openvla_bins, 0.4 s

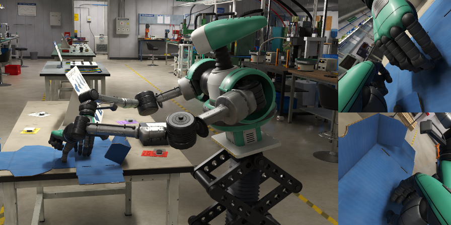R -312 149 1581, -16 97 16, 22 20 -95, 20, tips 15 32 123, 20 65 124, 4 69 125, -12 71 122, -28 73 109. L -395 157 1509, -42 83 38, 37 54 -76, 29, tips 16 -17 107, 16 -77 107, 6 -44 74, -10 -40 66, -22 -39 60. Base. Camera 494, 3 -98 -20

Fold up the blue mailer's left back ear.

128 117 126 128 128 128 77 128 128 128 128 128 128 128 128 128 128 128 128 128 128 128 128 128 128 128 128 128 77 128 128 128 128 128 128 128 128 128 128 128 128 128 128 128 128 128 128
